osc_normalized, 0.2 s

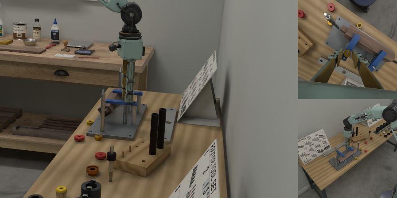R 823 -165 997, 1 0 -100, 1 100 0, 41. Camera 386 -1909 1558, 28 91 -30, 96 -27 6

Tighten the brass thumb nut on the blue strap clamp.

[0.000, 0.000, 0.000, 0.000, 0.000, 0.143, 0.53]
